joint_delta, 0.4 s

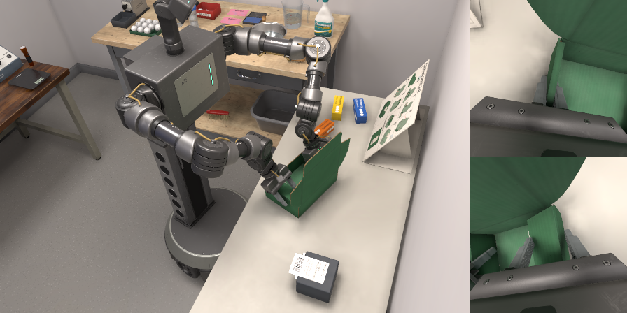R joints 93 9 -119 102 -53 -35 9, 568 -49 68, 52 13 -84, -11 -97 -22, 62. L joints 89 23 -122 98 -47 -32 -27, 595 171 26, 47 -4 -88, -13 -99 -2, 9. Torso joints 793. Base. Camera 1085 -848 1292, -48 50 -72, 79 61 -11

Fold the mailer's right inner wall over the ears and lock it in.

R500417465427400552529490 L490493493493509476495499 T499 B500500500
